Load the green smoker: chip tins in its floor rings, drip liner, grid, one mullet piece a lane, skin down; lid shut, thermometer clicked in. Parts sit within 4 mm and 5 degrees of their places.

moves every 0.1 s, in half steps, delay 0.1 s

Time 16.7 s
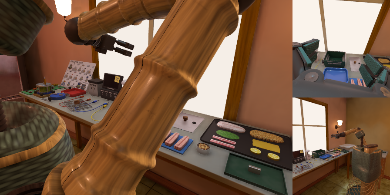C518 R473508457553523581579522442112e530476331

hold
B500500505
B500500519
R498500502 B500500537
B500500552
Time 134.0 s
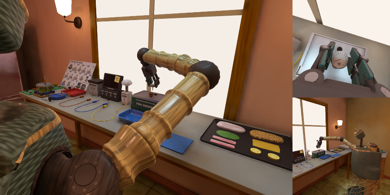C518 R515569547530585544583499444044e557530418

R506504511
R513508520
R516510526
R516516526
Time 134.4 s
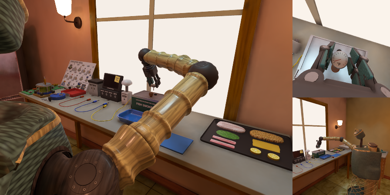C518 R517570551530585543583499444044e556531420

R515522522
R513524518
R508522511
R503522506
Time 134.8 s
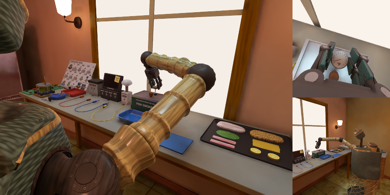C518 R520575556530585543583499444044e555533422

R500520502
R500516500
R500512500
R500508500
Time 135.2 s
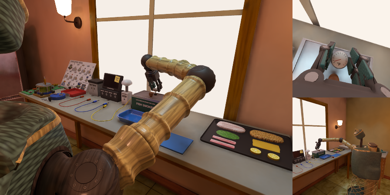C518 R521579556530585543582499443044e555535423

R498504500
R498502498
hold
hold
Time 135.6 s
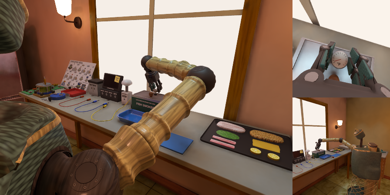C518 R521581556530585543583499444044e555535423

hold
R498500500
R498504500
R498510500
R500514500
R500518498
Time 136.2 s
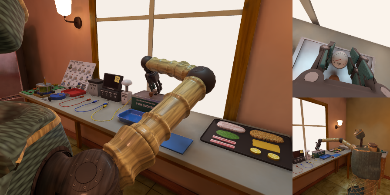C518 R521582556530585543583499443044e555536423

R500520498
R498520500
R498520502
R500526502
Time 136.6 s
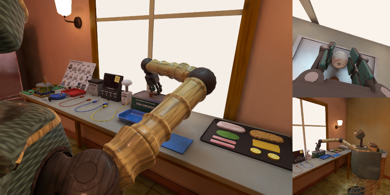C518 R521585556531584544582500443044e556537423

R500532502
R500536502
R500538502
hold
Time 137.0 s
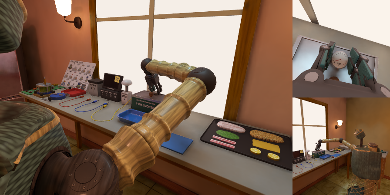C518 R521585556531584545582500443044e556537423

hold
R500520502
R498504500
R498500500
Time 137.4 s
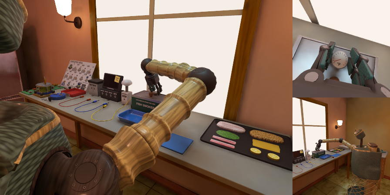C518 R521585556530584544582500443044e556537423

R498500500498500500512
hold
hold
hold
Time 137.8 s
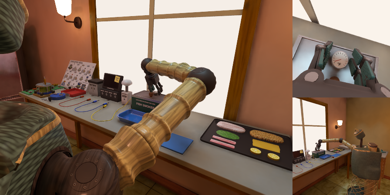C518 R521585556530585543582500443056e556537423

R500498500
R500490500
R498478498
R495456493
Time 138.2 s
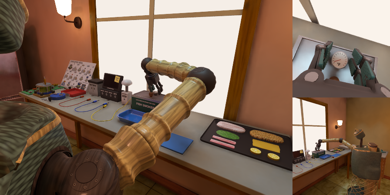C518 R521584556530585543582500443056e556537423

R490438487502500500506e497482494
R485424480
R482420472
R479420469
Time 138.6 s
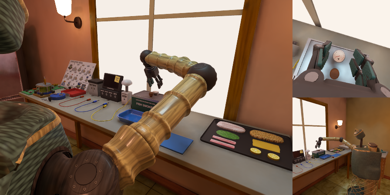C518 R519570553530585544582500443062e555532421

R477430469
R483452478
R490472485
R495488493
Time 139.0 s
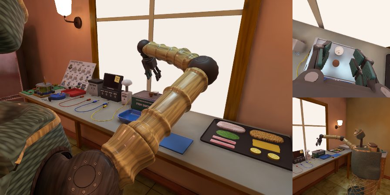C518 R515557547530584544582500443062e555525418

R498496498
hold
hold
hold
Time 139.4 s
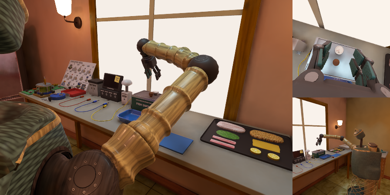C518 R514556547530585544582500443062e554524417

hold
hold
hold
hold
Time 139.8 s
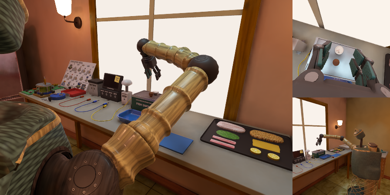C518 R514556547530585544582500443062e554525417

hold
hold
hold
hold
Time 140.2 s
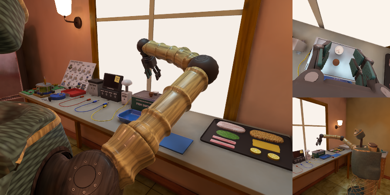C518 R514556547530585544582500443062e554525417

done
